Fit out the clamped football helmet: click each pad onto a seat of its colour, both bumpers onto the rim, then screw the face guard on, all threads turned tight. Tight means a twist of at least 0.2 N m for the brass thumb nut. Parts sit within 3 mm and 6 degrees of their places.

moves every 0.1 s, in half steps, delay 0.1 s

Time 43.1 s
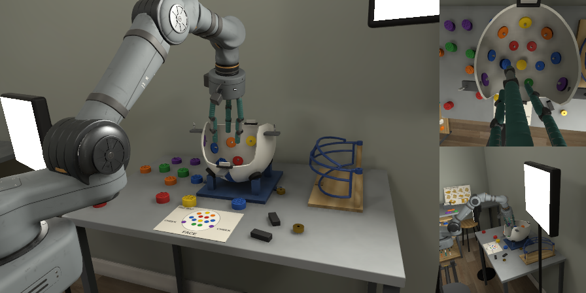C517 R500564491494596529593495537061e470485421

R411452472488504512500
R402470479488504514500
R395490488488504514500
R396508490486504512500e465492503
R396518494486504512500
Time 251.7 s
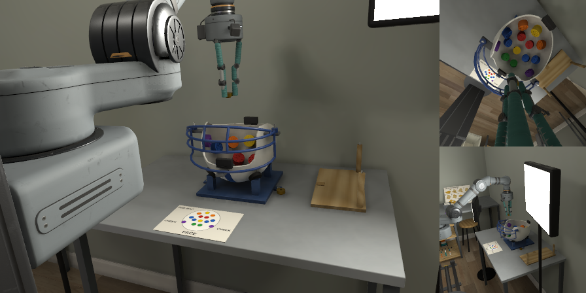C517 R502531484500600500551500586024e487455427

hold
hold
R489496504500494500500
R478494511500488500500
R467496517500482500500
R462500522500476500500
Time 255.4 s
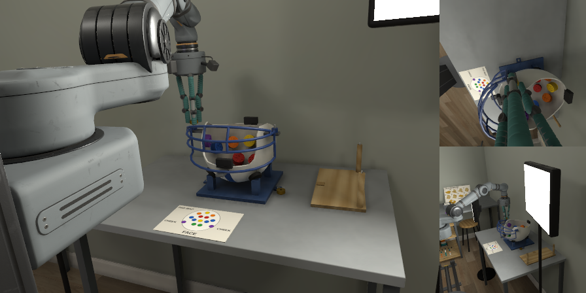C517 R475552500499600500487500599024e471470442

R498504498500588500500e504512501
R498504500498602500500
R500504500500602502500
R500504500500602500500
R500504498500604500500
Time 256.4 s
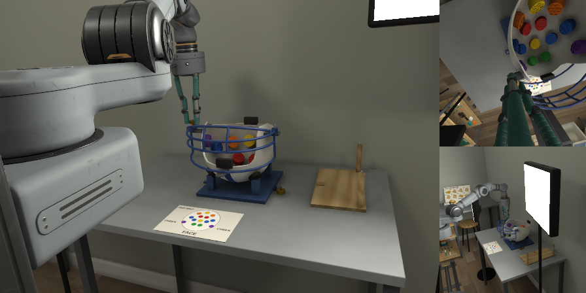C517 R475552500500600500600500493025e471471441

R500502498500604500500
R500502498500604500500
R500502498500602500500
R500502498500602500500
R500502498500604502500
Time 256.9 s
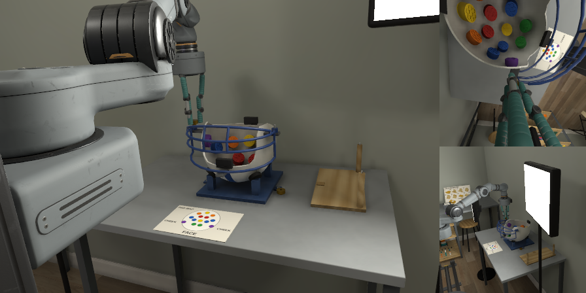C517 R475552500500600500550500413025e471473441

R501502496500604502500
R501502496500604502500e506510499
R501502496500602502500
R501502496500602502500
R501500496498604502500
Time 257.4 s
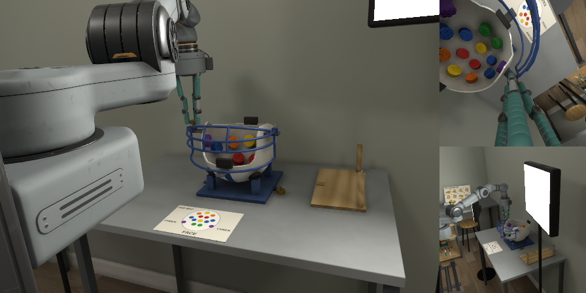C517 R475552500499600501456500410025e472474441

R498500498498604500500
R498500498498604500500e500516500
R499500496500602500500
R499500496500602502500
R498500498500594502500
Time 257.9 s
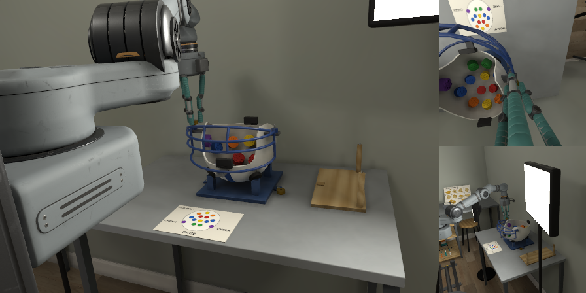C517 R475552500500600500401500486025e473477441

R498500498498560502500
hold
hold
R498500498500500500500
hold
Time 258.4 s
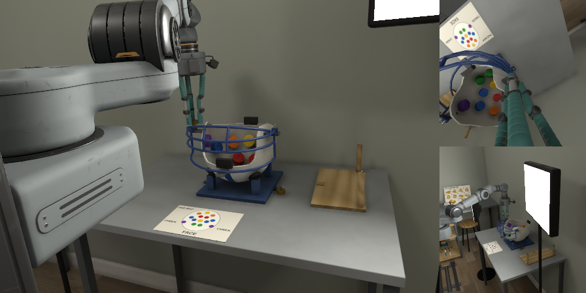C517 R475552500499600500402499522025e473478441

hold
R498500498500496500510
R498500498500486500508
R500500498500450500500
R502500500500414500500
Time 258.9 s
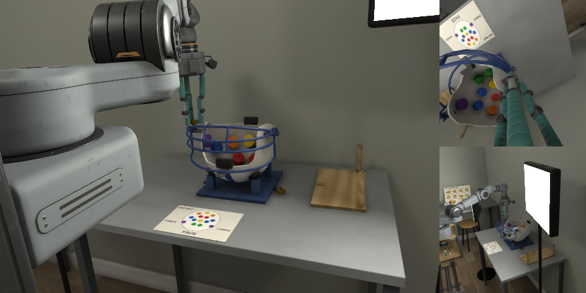C517 R475552500500600500401500513033e473477441

R500500500500398500500
R498500502500396500500
R500498500500394498500
R502500500500394500500e500498500
R500500500500394500500
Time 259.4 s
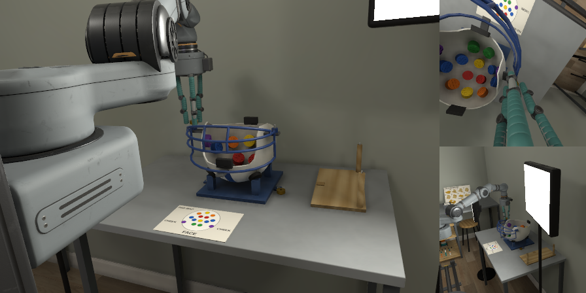C517 R475552500500600500434500425033e472474441

R502500500500396500500
R500498500500396500500
R500500500500396500500
R498500500500396500500
R500500500500394500500
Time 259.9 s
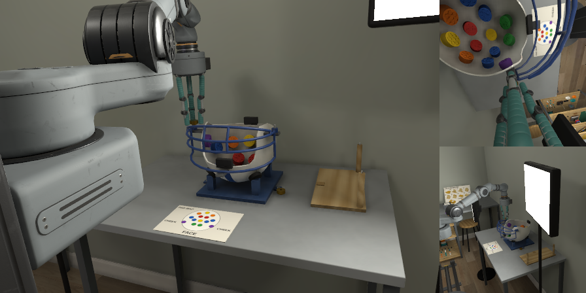C517 R475552500499600500517500402033e472473441

R500500500500394500500e500502500
R500500500500396500500
R502500500500396500500
R500500500500396500500
R498500500500394500500
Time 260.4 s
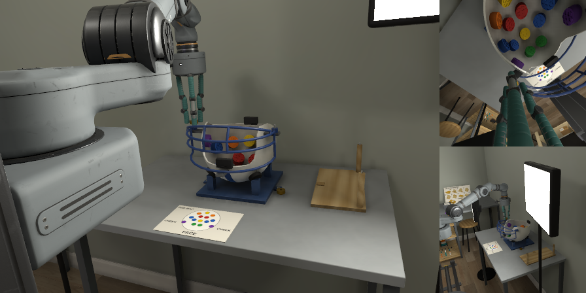C517 R475552500499600500596501471033e471472442

R500500500500394500500
R502500500500396500500
R500500500500396500500
R498500500500394500500e500502498
R500500500500396498500
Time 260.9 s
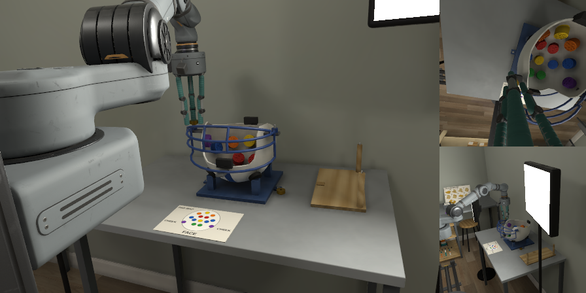C517 R475552500499600500576501565033e471470442

R502500500500396498500
R500500500500394500500
R500500500500396500500
R500500500500396500500
R500500500500394500500
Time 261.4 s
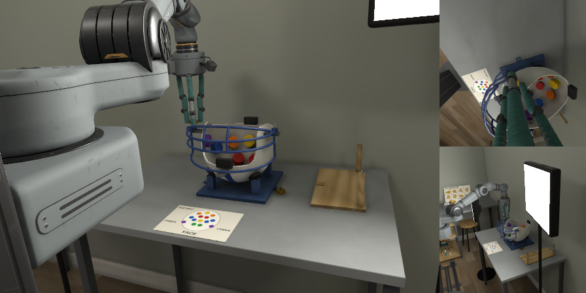C517 R475552500499600500486500599033e471470442

R500500500500402500488
R500500500500444500500
R500500500500492500500e502506498
R500500500500546500500e502506498
R498500498500586500500
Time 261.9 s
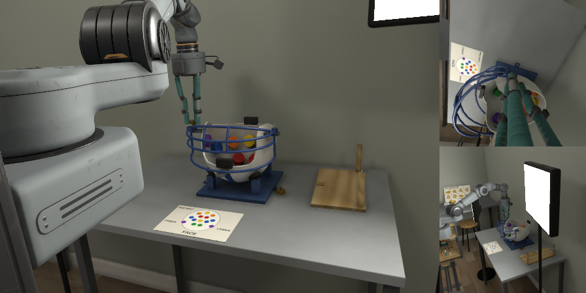C517 R475552500499600500437499578026e471470442

R498500498500602500500
R498500498498608500495
R498500498498608502500e502508500
R498500498500606502500
R498500498500604502500
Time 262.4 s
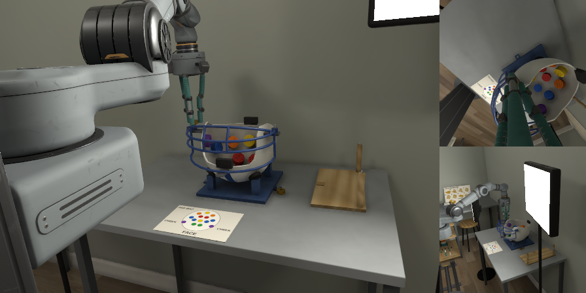C517 R475552500500600500534500594025e471471442

R498500498500604502500
R498500498500604500500
R498500498500604500500e502508498
R498500498500604502500
R498500498500604502500
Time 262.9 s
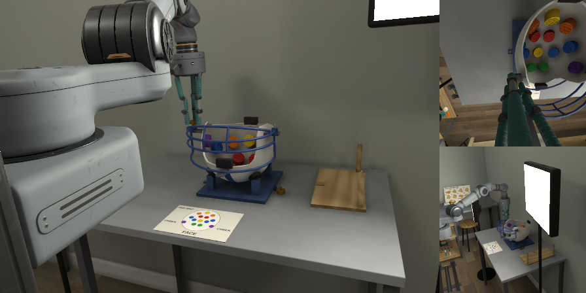C517 R475552500500600500597500523025e471471442

R498500500500606500500
R500500500500606500500
R500500498500604500500
R500500498500604500500
R500500498500604500500e503506496
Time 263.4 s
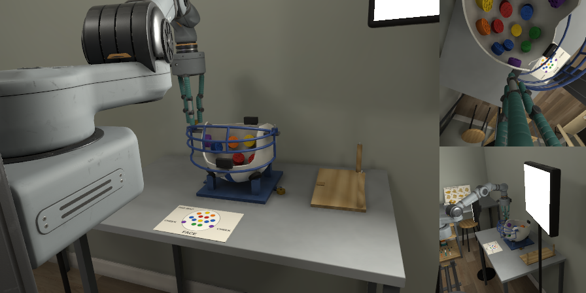C517 R475552500500600499579500438025e471472442

R500500498500606500500
R500500498500606500500
R500500498500606500500
R500500498500604500500e505510497
R500500498500604500500
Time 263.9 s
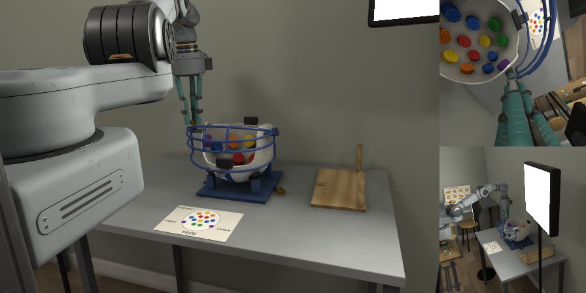C517 R475552500500600499481499402025e471473442

R500500498500606500500
R500500498500604500500
R500500498500604500500
R501500496500606500500
R501500496500604500500e505516497
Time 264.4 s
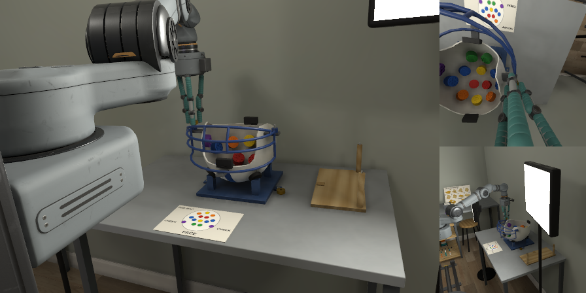C517 R475552500500600500407499463025e472475442

R501500496500598500500
R501500496500562500500
hold
hold
hold
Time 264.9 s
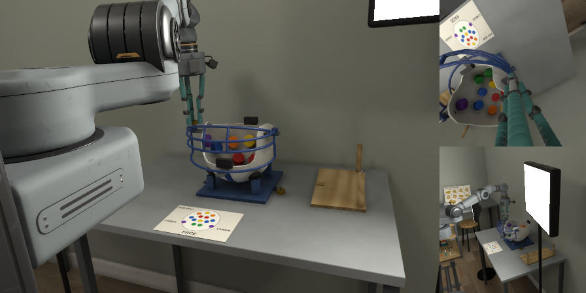C517 R475552500500600500402500519025e473478441

R501500496500496500510
R501500496500486500508
R500500498500450500500
R500500500500414500500
R500502502498398500500
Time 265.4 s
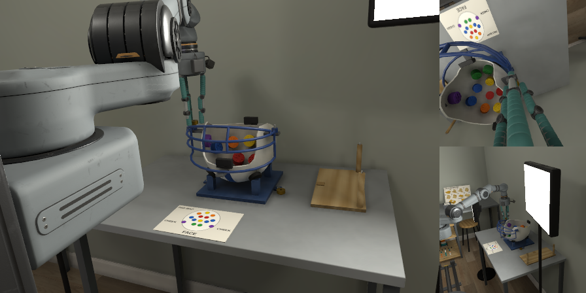C517 R475552499500600500400500493033e473477441

R500500502500396500500
R500498500500396500500
R502498498500396500500
R500500500500396500500
R500502500500396500500e500500498
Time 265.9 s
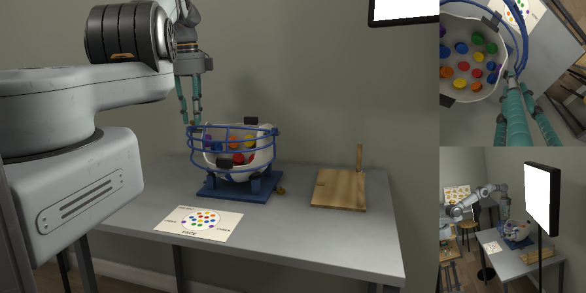C517 R475552500499600499443499418033e472474441

R500500500500396500500
R502500500500396500500
R498500502500396500500
R498500500500394500500
R500500500500396500500
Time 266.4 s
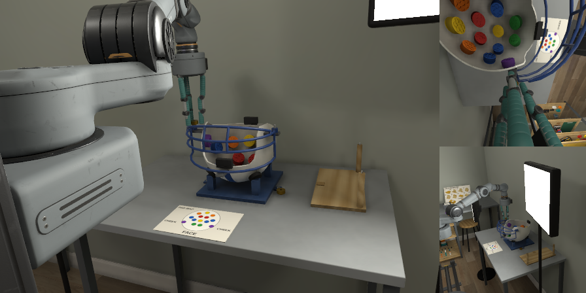C517 R475553500499600499547500412033e471473442

R502500498500396500500
R500500500500396500500e500500498
R500498500500396500500
R500500500500396500500
R500500500500394500500
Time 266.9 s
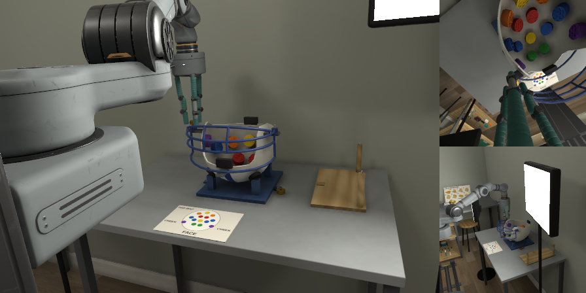C517 R475552500500600500598500482033e471471442

R500500500500394500500
R500500500500396500500
R500500500500396500500e500502500
R500500500500396500500
R500500500500396500500
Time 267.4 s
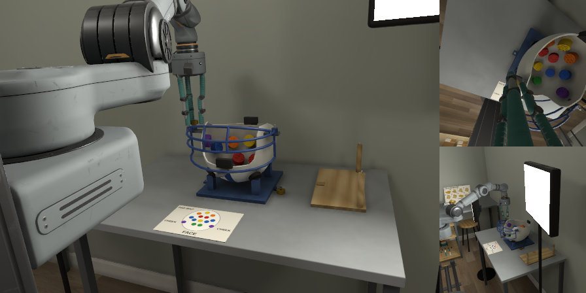C517 R475552500499600500561501579033e471470442

R500500500500396498500
R498500500500396498500
R500500500500396500500
R500500500500396500500
R502500500500402500488
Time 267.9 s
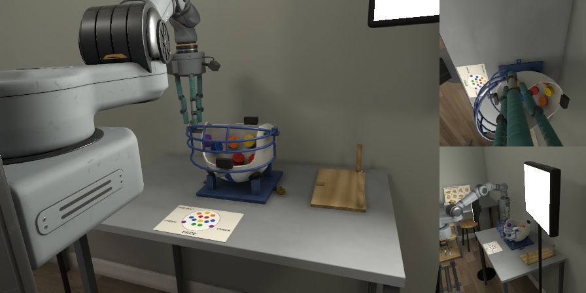C517 R475552500499600500476500597033e470470442

R500500500500442500500
R500500500500492500500e504510501
R498500498500546500500
R499500496500588500500
R499500496498604500500
